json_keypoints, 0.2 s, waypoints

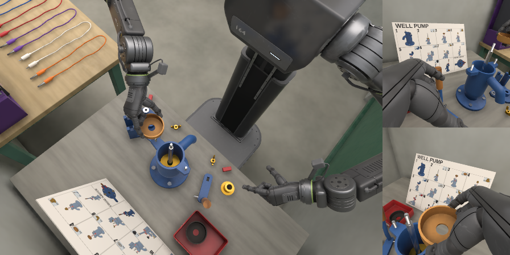R 448 -81 305, -7 60 -80, 99 13 0, 44, tips 13 3 105, 13 80 106, 5 38 52, -9 36 47, -18 35 43. L 340 235 266, -14 -73 -67, -98 19 0, 57, tips 13 8 104, 13 -86 105, 6 -37 62, -8 -34 55, -17 -33 50. Base. Camera 616 144 962, -34 -20 -92, -68 73 9
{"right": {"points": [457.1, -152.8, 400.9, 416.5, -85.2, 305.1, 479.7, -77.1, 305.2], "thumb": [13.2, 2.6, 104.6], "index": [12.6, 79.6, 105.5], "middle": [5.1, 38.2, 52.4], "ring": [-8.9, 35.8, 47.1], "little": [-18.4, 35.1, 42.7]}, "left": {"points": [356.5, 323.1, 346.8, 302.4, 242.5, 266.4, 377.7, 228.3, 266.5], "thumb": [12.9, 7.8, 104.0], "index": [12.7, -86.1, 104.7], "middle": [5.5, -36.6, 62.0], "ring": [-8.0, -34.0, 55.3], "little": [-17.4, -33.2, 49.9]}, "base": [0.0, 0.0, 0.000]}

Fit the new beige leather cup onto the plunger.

{"right": {"points": [456.8, -147.7, 403.3, 423.6, -79.1, 307.5, 471.9, -72.9, 307.6], "thumb": [13.7, 15.7, 104.6], "index": [13.4, 66.9, 106.5], "middle": [5.1, 37.8, 52.8], "ring": [-8.6, 35.6, 47.0], "little": [-18.1, 35.1, 42.7]}, "left": {"points": [356.5, 325.3, 324.2, 305.4, 244.3, 243.9, 374.8, 231.2, 243.9], "thumb": [12.9, 0.9, 105.0], "index": [12.7, -79.1, 105.7], "middle": [5.6, -36.7, 61.5], "little": [-17.2, -33.2, 50.0]}, "base": [-0.2, -0.1, 0.000]}
